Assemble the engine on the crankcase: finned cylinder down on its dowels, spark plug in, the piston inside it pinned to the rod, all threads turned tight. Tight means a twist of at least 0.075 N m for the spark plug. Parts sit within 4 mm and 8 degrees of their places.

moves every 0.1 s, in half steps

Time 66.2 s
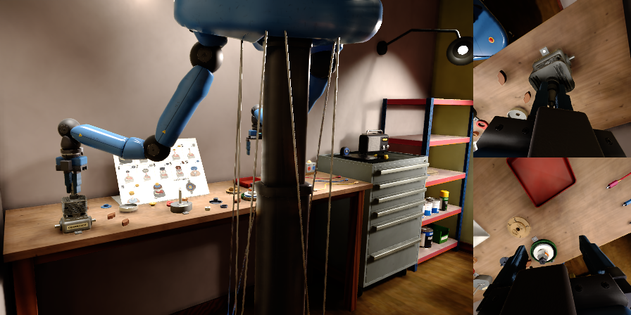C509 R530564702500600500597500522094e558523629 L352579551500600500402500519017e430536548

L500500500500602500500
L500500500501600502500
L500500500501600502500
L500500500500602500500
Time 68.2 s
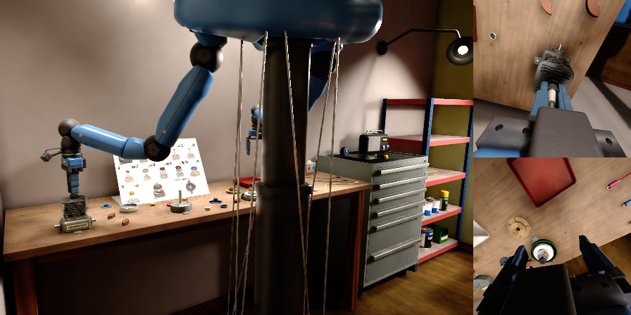C509 R530564702500600500597500522094e558523629 L351579551500600500566500425017e430536548

L500500500500594500510
L502500499500558500500
L502500499500520500500
hold
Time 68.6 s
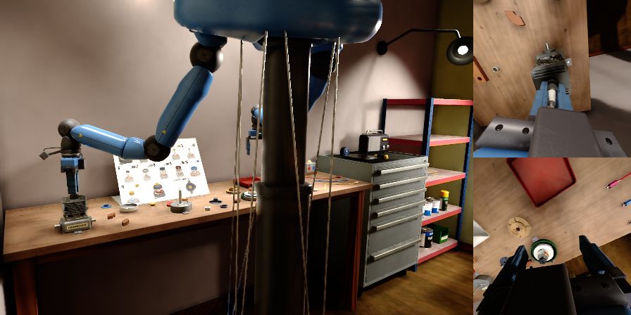C509 R530564702500600500597500522094e558523629 L352579551500600500517500401021e430536548

hold
L500498500
L500498500500492500500
L500500500500454500500
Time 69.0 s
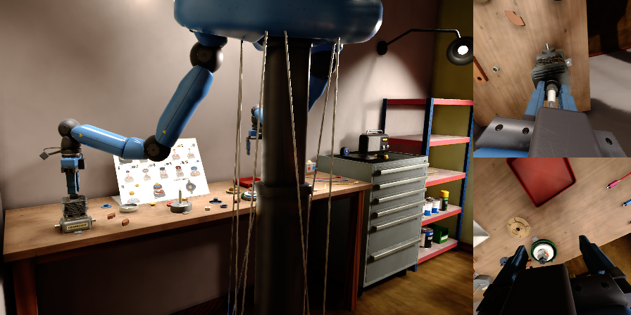C509 R530564702500600500597500522094e558523629 L352579552500600500519500402027e430536548

L500500500500416500500
L500500500500400500500
L500498500500396500500
L500498500500394500500
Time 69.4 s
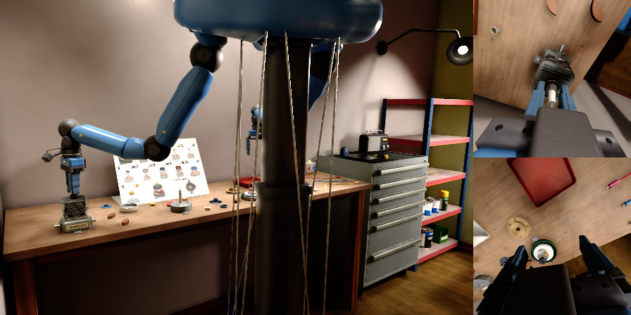C509 R530564702500600500597500522094e558523629 L352579552500600500579500439027e430536548

L500500500500396500500
L499500498500396500500
L499500498500396500500
L500498500500396500500
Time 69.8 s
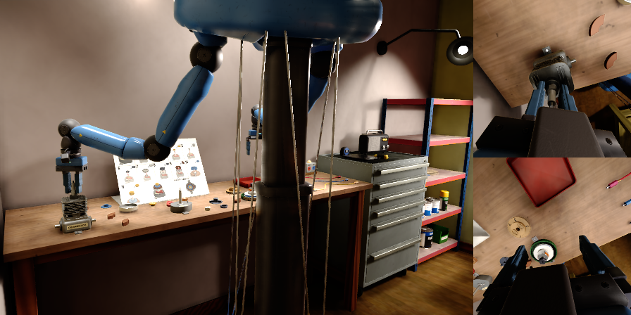C509 R530564702500600500597500522094e558523629 L351579551500600500599500514027e430536548

L500498500500396500500
L500500500500396500500
L502500499500396500500
L502500499500396500500
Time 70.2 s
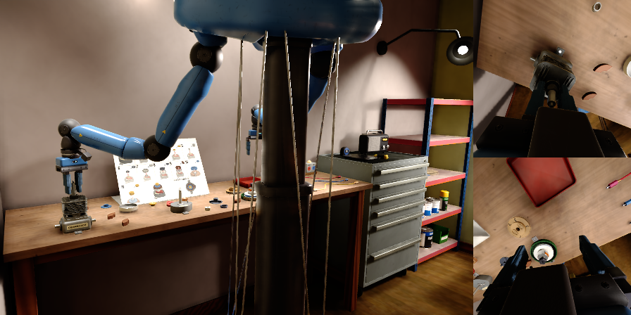C509 R530564702500600500597500522094e558523629 L352579551500600500558500581027e430536548

L500500500502396499500
L500500500502394499500
L500498500500394500500
L500498500500396500500
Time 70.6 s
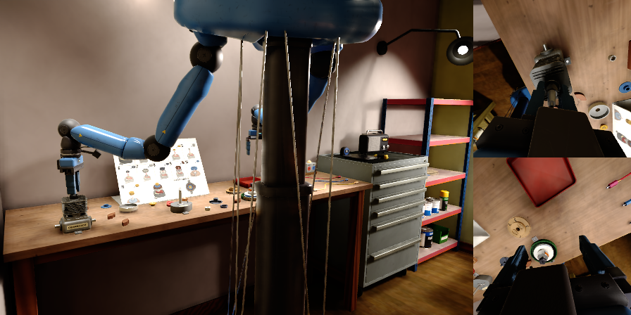C509 R530564702500600500597500522094e558523629 L352579552500600500482500598027e430536548

L500500500500396500500
L500500500500396500500
L500500500500396500500
L502500499500396500500
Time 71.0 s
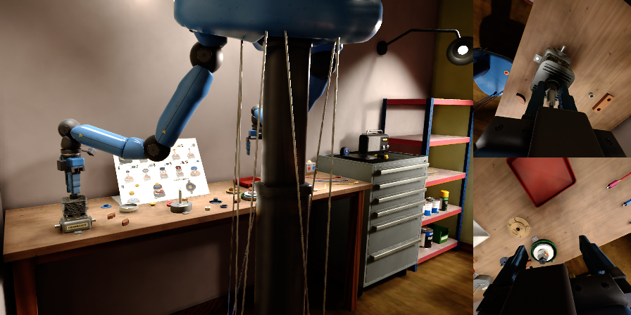C509 R530564702500600500597500522094e558523629 L351579552500600500417500555027e430536548

L502498499500394500500
L499498498500396500500
L499500498500396500500
L500500500500396500500
